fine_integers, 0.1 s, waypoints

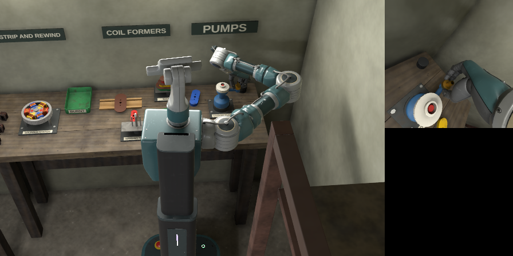R 543 -248 138, -1 0 -100, 40 -92 0, 23, tips 14 27 124, 24 66 125, 6 64 125, -10 43 56, -22 42 50. Base. Camera -1061 -71 1545, 69 1 -73, 3 -100 1
54303,-24785,13794,30748,6420,-97,2274,1405,2727,12430,2429,6555,12466,642,6448,12533,-1050,4288,5580,-2219,4206,5046,0,0,0

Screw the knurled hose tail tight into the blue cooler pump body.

54298,-24847,13785,29380,11126,-105,3222,1456,2278,12430,2421,7020,12471,641,7151,12533,-1050,4188,5730,-2169,4006,5246,-6,-7,-9
